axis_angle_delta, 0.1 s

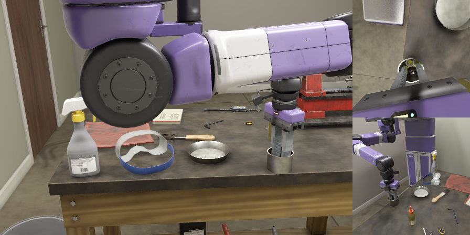R 706 403 39, 0 0 -100, -32 95 0, 31. Camera 337 -514 504, 8 94 -34, 99 -10 -3

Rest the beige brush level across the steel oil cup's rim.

position: 0.0 0.0 0.0
